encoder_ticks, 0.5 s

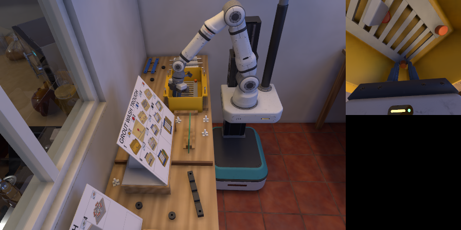R joints 85 11 128 14 33 -53, 123 -415 61, 15 -13 -98, 69 72 1, 24. Torso joints 360. Base. Camera 1245 -277 964, -73 -11 -67, -8 99 -8
3020,2177,3502,2211,2428,1443,24,360,0,0,2048

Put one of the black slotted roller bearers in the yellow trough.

3014,2084,3411,2158,2606,1504,35,360,0,0,2048
